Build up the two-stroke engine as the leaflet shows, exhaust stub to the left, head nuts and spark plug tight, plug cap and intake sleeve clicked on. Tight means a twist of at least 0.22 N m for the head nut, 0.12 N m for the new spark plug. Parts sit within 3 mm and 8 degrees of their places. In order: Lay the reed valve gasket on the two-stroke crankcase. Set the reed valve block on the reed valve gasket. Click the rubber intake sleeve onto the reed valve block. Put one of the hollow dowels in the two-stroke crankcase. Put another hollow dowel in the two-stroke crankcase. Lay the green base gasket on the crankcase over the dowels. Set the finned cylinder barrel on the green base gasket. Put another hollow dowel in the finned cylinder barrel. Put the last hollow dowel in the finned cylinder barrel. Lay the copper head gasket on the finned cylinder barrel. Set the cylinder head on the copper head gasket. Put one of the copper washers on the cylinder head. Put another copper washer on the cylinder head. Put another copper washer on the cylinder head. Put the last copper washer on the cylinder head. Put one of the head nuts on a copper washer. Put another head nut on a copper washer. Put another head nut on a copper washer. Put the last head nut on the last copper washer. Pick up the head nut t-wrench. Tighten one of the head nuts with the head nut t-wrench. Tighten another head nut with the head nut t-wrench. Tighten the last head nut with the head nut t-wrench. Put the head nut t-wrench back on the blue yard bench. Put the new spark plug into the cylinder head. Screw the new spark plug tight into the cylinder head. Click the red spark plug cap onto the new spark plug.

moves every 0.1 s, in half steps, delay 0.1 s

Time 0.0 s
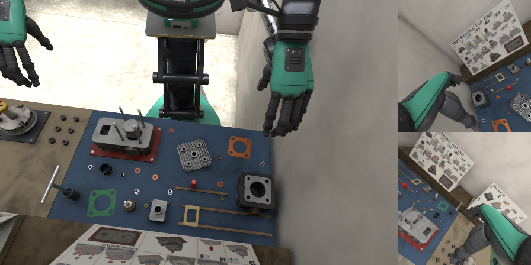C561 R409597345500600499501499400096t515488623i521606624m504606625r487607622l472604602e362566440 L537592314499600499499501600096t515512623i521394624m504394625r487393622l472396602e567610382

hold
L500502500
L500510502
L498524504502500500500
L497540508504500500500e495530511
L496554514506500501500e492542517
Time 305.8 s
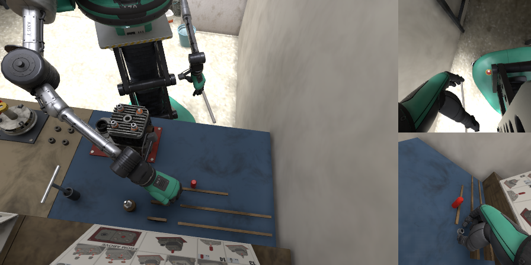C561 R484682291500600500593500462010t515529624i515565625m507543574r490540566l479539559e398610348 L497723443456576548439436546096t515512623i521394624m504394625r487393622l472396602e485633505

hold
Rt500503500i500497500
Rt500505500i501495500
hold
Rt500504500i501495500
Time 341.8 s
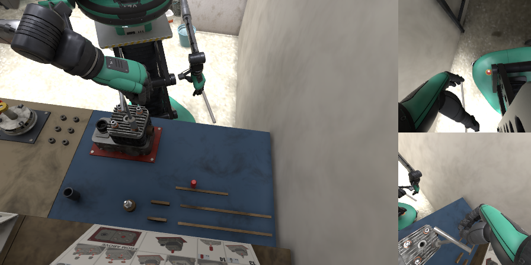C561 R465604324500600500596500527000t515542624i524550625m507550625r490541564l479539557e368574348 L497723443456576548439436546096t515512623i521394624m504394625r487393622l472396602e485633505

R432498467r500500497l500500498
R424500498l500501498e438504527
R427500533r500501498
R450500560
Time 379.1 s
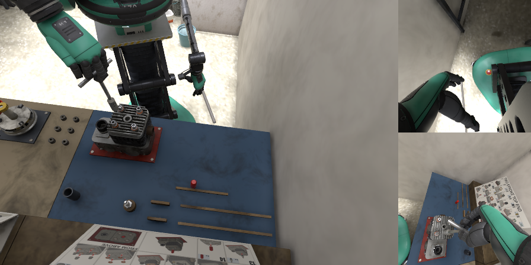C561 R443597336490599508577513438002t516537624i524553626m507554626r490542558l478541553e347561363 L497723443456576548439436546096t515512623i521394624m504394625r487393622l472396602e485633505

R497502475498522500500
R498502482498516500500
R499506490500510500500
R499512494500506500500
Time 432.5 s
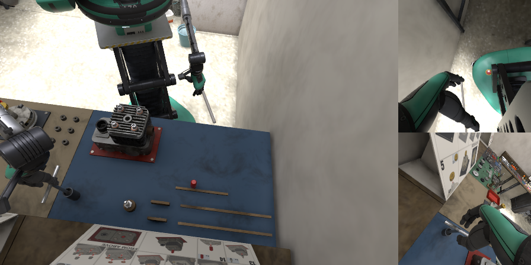C561 R407642287515599498402515512024t515527625i524566625m506566626r490540566l479539559e373568348 L497723443456576548439436546096t515512623i521394624m504394625r487393622l472396602e485633505

hold
hold
hold
Rt500498500i500503501m500499499
R500500500t499488502i498514503m499489490
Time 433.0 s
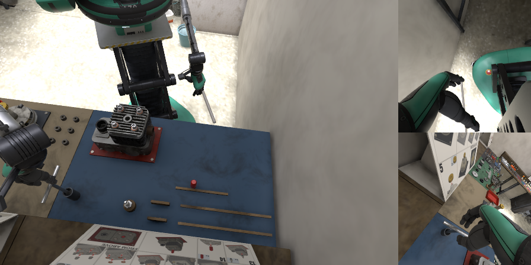C561 R407641287515599499402515512025t515527625i524567626m506566626r490540566l479539559e372568348 L497723443456576548439436546096t515512623i521394624m504394625r487393622l472396602e485633505

Rt500474501i497528501m499480473
Rt500467499i494532498m500479462
Rt500473497i494524496m501490462
Ri494512497m501497480
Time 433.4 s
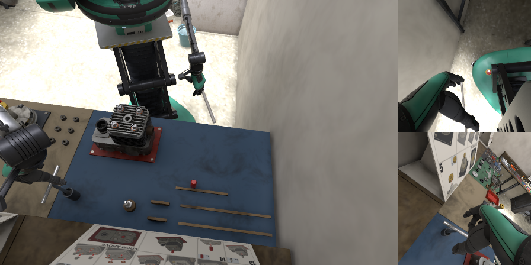C561 R407642287515599499402515512063t515494625i518602625m506542585r490540566l479539559e373568348 L497723443456576548439436546096t515512623i521394624m504394625r487393622l472396602e485633505

Rt500494498m500499492
Rm500501496
Ri500501500
hold
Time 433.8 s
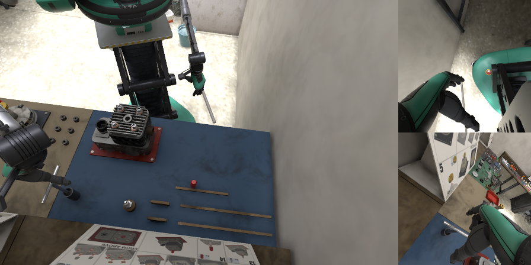C561 R407641287515599499402515512071t515488623i515606624m506543575r490540566l479539559e373568348 L497723443456576548439436546096t515512623i521394624m504394625r487393622l472396602e485633505

hold
R502482500500496500500t500509501i500497501e502488502
R504466499500488500500t500515501i500492501e497480506
R512466498500478502500t500516501i500488501e501478506
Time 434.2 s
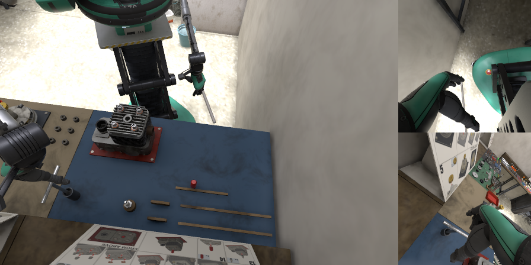C561 R407638287515599499401515508061t515496624i515600625m506544574r490540566l479539559e372566348 L497723443456576548439436546096t515512623i521394624m504394625r487393622l472396602e485633505

R523480497498468502500t500514500i500490500
R537502495498456504500t500514500i500494499
R550516490496446503500t500514500i500493499
R560526489496438503500t500513500i500489500
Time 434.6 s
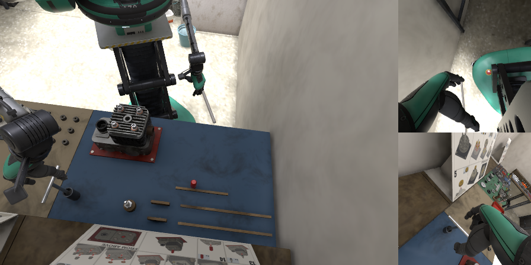C561 R414638286512599502403512478037t515514624i515589626m506544574r490540566l479539559e374565348 L497723443456576548439436546096t515512623i521394624m504394625r487393622l472396602e485633505

R564526488496434503500t500510500i500489500e511518491
R566528488496430503500t500508500i500488500e509518493
R566530490494430503500t500506500i500488500e509510493
R566530490494430503500t500501500i500489500e510508497
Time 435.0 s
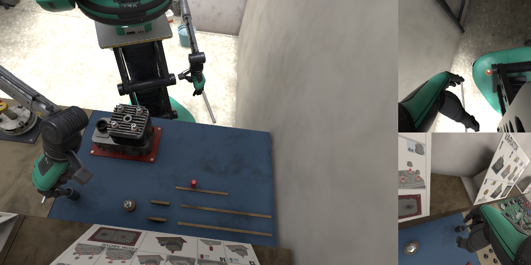C561 R428644284507600504426508433018t515526624i515573626m506544574r490540566l479539559e377568347 L497723443456576548439436546096t515512623i521394624m504394625r487393622l472396602e485633505

R566528488494430501500t501502500i500494500e511510495
R566528490496430501500i500497499e506512497
R564528490496432503500t501507499i501494498m500500497r500501498l500501498e513512496
R562526490494434503500t500499500i500498500m500499500r501500500l500500501
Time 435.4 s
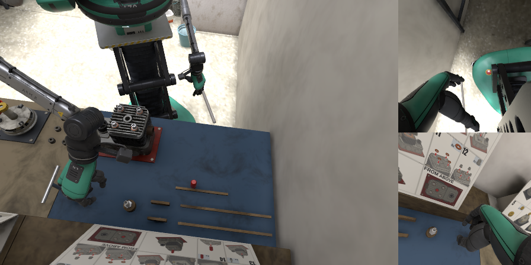C561 R442649281503600503468504405011t516528624i516566625m506544574r490540565l479539559e380570346 L497723443456576548439436546096t515512623i521394624m504394625r487393622l472396602e485633505

R558528489494438501500t500503499i500496499m500500499r500500499l500500499
R547530494496448500500t499497501i499502501m500500502r500500501l500500501
R533532494496460500500
R517534496498472500500m500500501r500500501
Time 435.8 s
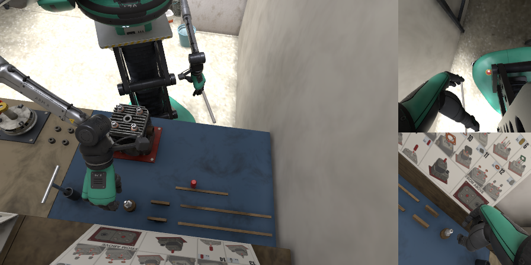C561 R452656280500600501506501400012t515528624i515565625m506543574r490540565l479539559e382574345 L497723443456576548439436546096t515512623i521394624m504394625r487393622l472396602e485633505

R506536499498484500500
R500522500498494498500
hold
hold
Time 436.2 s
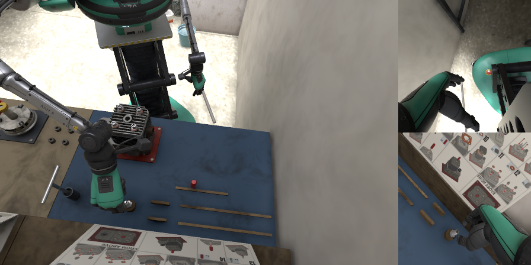C561 R453661279500600500514500401013t515527625i515566626m506543574r490540566l479539559e382577344 L497723443456576548439436546096t515512623i521394624m504394625r487393622l472396602e485633505

R500498500500500500500
hold
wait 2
R500514498
R502526498
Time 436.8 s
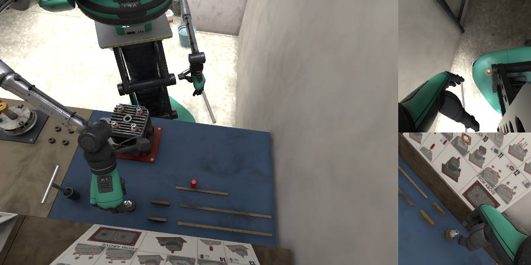C561 R453661279500600500514500401013t515527625i515566626m506543574r490540566l479539559e382578344 L497723443456576548439436546096t515512623i521394624m504394625r487393622l472396602e485633505

R502536498e506530497
R500536498
R498532500
R500522500
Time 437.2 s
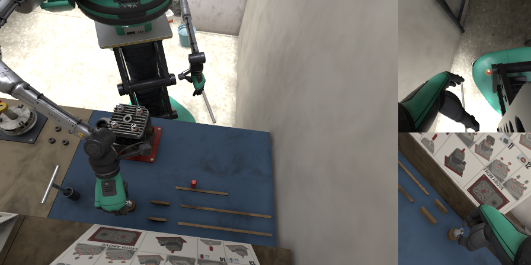C561 R453669279500600500514500401013t515527625i515566626m506543574r490540566l479539559e384583344 L497723443456576548439436546096t515512623i521394624m504394625r487393622l472396602e485633505

hold
R500504500
R500500500
Rt500507500i500495500
hold
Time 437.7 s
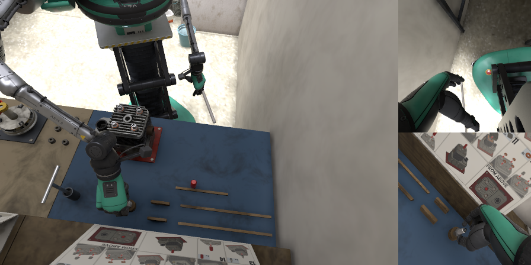C561 R453670279500600500514500401011t515528625i515565626m506543574r490540566l479539559e384584344 L497723443456576548439436546096t515512623i521394624m504394625r487393622l472396602e485633505

Rt500507500i500494500
Rt500506500i501494500
Rt500506500i501494500
Rt500502500i501494500
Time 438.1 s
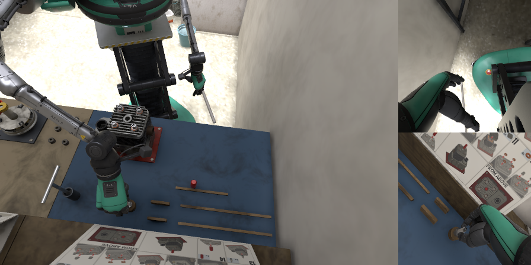C561 R453670279500600500514500401001t515535625i516559626m506543574r490540566l479539559e384584344 L497723443456576548439436546096t515512623i521394624m504394625r487393622l472396602e485633505

Rt500505498i500495498
Rt501510496i501492496m500500497r500500498l500500498
Rt502515495i502489495r500500497l501500497
Rt502513496m500500497
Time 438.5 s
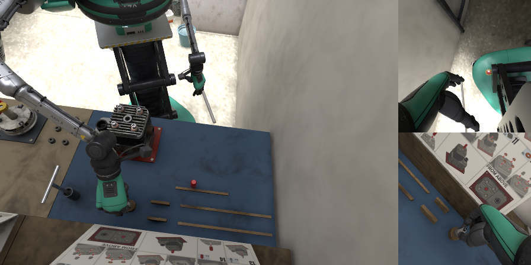C561 R453670279500600500514500401000t515536625i516558625m506544572r490540564l479539558e384584344 L497723443456576548439436546096t515512623i521394624m504394625r487393622l472396602e485633505

Rt501512496m500500497r500500497l501501497
Rm500500497r500500497
Rm500500497l500500498
Rm500500497r500500497l500500498
